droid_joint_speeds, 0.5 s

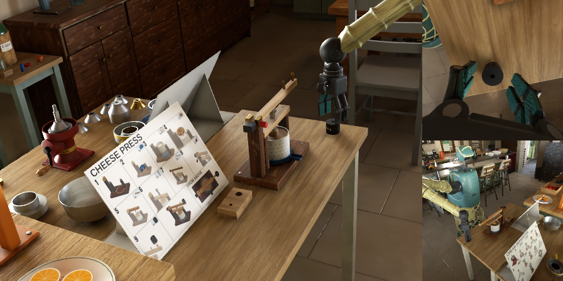R joints 142 50 20 113 113 57 -31, 658 -392 829, 0 1 -100, 92 -38 0, 72. Torso joints 516. Camera -75 1129 1681, 57 -67 -48, -79 -60 -11

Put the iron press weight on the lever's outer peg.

[-0.11, -0.01, -0.01, -0.01, -0.07, -0.10, 0.04, 0.69, 0.000]
